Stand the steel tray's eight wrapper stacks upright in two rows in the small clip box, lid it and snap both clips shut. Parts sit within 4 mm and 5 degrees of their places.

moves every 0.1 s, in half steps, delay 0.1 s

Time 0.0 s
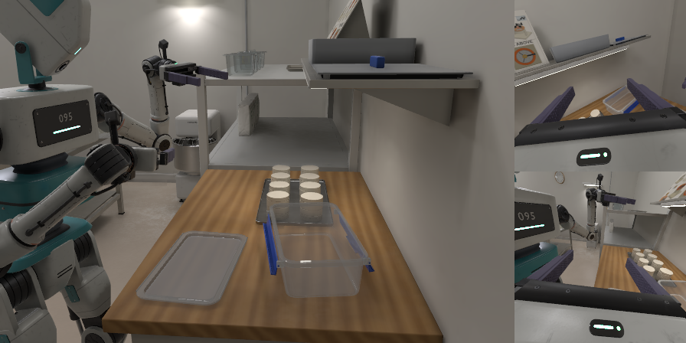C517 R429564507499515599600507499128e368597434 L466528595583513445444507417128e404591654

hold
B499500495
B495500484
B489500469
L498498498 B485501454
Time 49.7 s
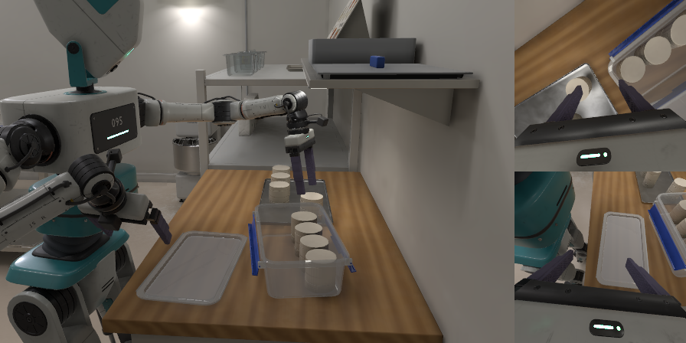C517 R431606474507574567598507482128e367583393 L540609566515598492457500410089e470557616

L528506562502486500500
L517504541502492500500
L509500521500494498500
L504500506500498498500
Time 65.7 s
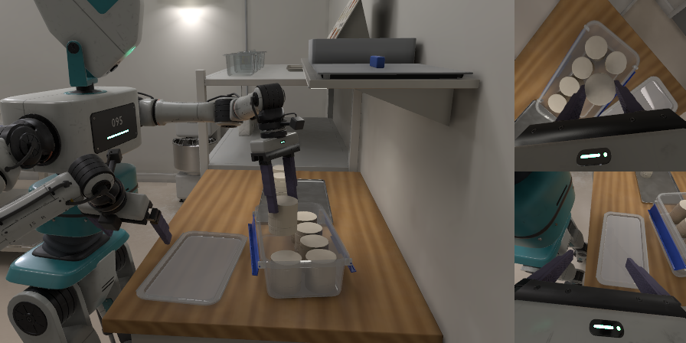C517 R431606474507574567598507482128e367583393 L515598495513598488433500426067e478550570

L500520500
L498546500
L498576502
L498592502
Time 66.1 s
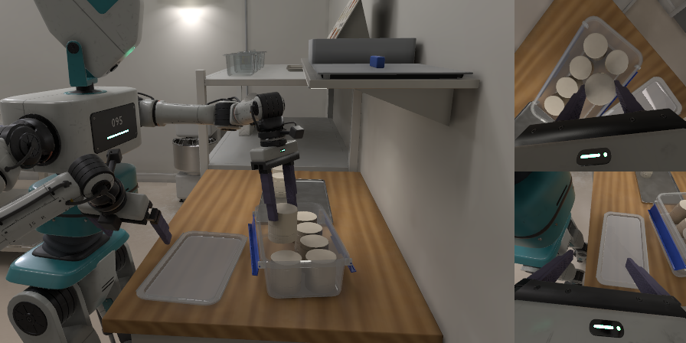C517 R431606474507574567598507482128e367583393 L515608494513598488433500426067e479555571

L498586502
L498566500
L498546500
L500532500500500500511
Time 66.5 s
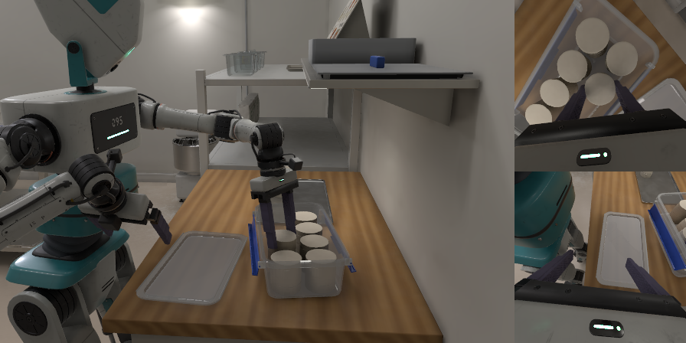C517 R431606474507574567598507482128e367583393 L515624495513598489433500426067e478563572

L500516500
hold
hold
hold
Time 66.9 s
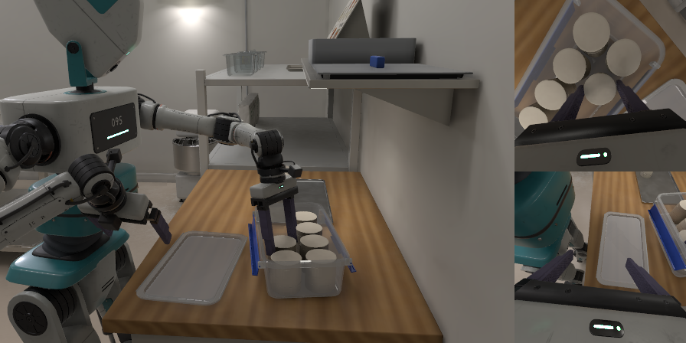C517 R431606474507574567598507482128e367583393 L515626495513598488433500426078e478564572

L500500500
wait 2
L500476500
L500450502
L502422506500496500500
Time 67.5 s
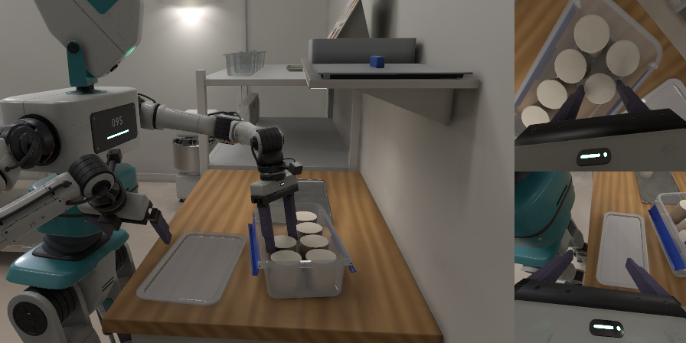C517 R431606474507574567598507482128e367583393 L515620495513598488433500426078e478562572

L503408516500492500500
L504428552500490500500
L506462589500486500510
L509488609500484502500
